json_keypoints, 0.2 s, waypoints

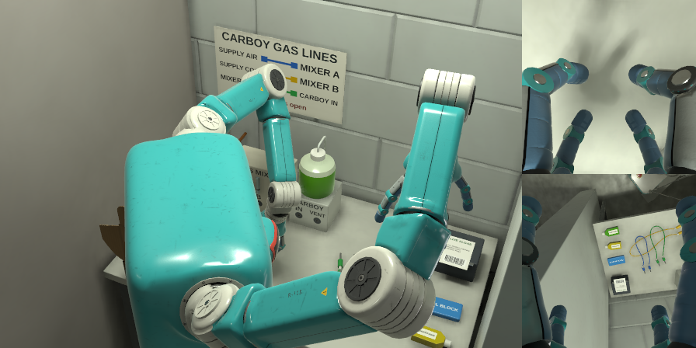R 363 -210 708, 0 0 -100, 0 100 0, 126, tips 0 -73 123, 72 0 123, 0 72 123, -72 0 123. L 188 346 120, -24 19 -95, -74 60 30, 49, tips 0 31 123, 31 0 123, 0 -31 123, -31 0 123. Base. Camera -12 -948 1426, 12 77 -63, 99 -16 -2
{"right": {"points": [363.0, -210.5, 827.9, 362.8, -283.5, 707.9, 362.7, -137.4, 707.9], "thumb": [0.0, -72.6, 123.2], "index": [72.4, 0.0, 123.3], "middle": [0.0, 72.4, 123.3], "ring": [-72.4, 0.0, 123.3]}, "left": {"points": [217.0, 323.3, 233.9, 162.5, 366.3, 130.1, 213.2, 324.8, 109.1], "thumb": [0.0, 30.8, 122.7], "index": [31.4, 0.0, 123.0], "middle": [0.0, -31.4, 123.3], "ring": [-31.2, 0.0, 123.2]}, "base": [0.0, 0.0, 0.000]}

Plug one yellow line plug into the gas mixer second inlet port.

{"right": {"points": [362.9, -210.6, 827.9, 362.7, -283.5, 707.9, 362.5, -137.4, 707.9]}, "left": {"points": [253.3, 285.3, 218.1, 190.5, 324.3, 117.5, 244.8, 289.3, 93.7], "thumb": [0.0, 31.0, 122.7], "index": [31.3, 0.0, 123.1], "middle": [0.0, -31.0, 122.8], "ring": [-31.3, 0.0, 122.7]}}
